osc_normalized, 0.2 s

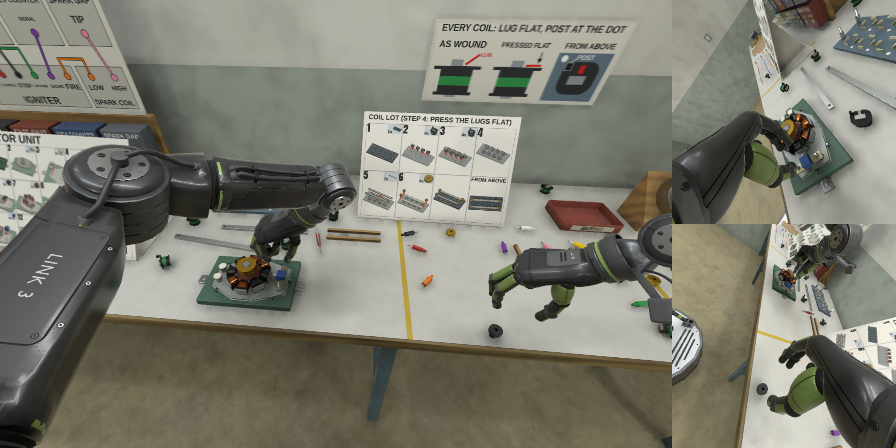R 433 -282 929, 1 1 -100, 37 93 1, 52, tips 15 13 125, 24 80 126, 6 79 125, -10 41 67, -22 39 59. L 530 174 906, -9 9 -99, -4 -100 -9, 24, tips 15 -27 124, 24 -66 125, 6 -66 125, -10 -41 62, -22 -40 56. Base. Head 6 41. Camera 108 6 1381, 75 7 -66, 10 -100 0

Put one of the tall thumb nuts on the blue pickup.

[0.062, -0.025, -0.223, 0.000, 0.000, 0.000, 0.04, 0.000, 0.036, 0.001, 0.000, -0.063, 0.000, 0.000, -0.047, 0.000, 0.000, 0.000, -0.012, 0.000, 0.000, 0.000, -0.027, 0.016, 0.061, -0.008, -0.003, -0.223, 0.50, 0.000, 0.000, 0.000, 0.000, 0.000, 0.000, 0.000, 0.000, 0.000, 0.000, 0.001, 0.006, 0.002, 0.005, 0.012, 0.000, 0.000, 0.000, 0.000, 0.000]
